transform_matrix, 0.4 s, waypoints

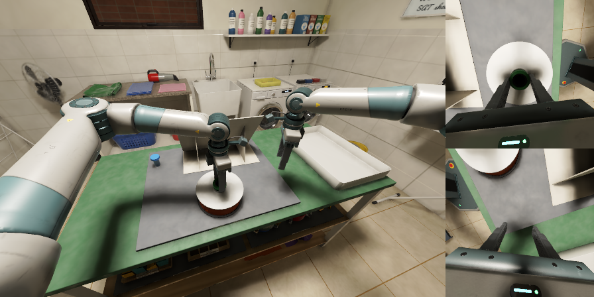R 640 -200 160, 0 0 -100, 99 -13 0, 70. L 541 54 107, 0 0 -100, -92 -40 0, 55. Base. Camera 143 6 595, 79 7 -61, 9 -100 0
right matrix: 0.128 0.992 -0.001 0.640 0.992 -0.128 0.000 -0.200 0.000 -0.001 -1.000 0.160; gripper: 0.070
left matrix: 0.399 -0.917 0.001 0.541 -0.917 -0.399 -0.001 0.054 0.002 0.000 -1.000 0.107; gripper: 0.055
base: 0.000 0.000 0.000

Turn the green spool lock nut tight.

right matrix: 0.128 0.992 -0.001 0.640 0.992 -0.128 -0.001 -0.200 -0.001 -0.001 -1.000 0.160
left matrix: 0.400 -0.917 -0.001 0.541 -0.917 -0.400 -0.001 0.055 0.000 0.001 -1.000 0.106; gripper: 0.065
